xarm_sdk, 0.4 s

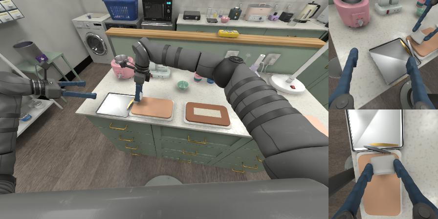R 561 126 83, -3 26 -96, 99 -10 -6, 53. L 556 382 137, 56 -60 -58, -73 -68 0, 124. Camera 95 -3 530, 62 -3 -79, -4 -100 0
right.set_servo_cartesian([561.1, 125.7, 82.7, -176.4, -15.0, 83.1])
right.set_gripper_position(365)
left.set_servo_cartesian([556.3, 382.1, 136.9, 180.0, -54.6, -47.1])
left.set_gripper_position(850)

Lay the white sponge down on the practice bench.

right.set_servo_cartesian([569.5, 147.2, 69.4, -176.8, -10.3, 81.8])
right.set_gripper_position(362)
left.set_servo_cartesian([556.3, 382.2, 136.9, 180.0, -54.7, -47.1])
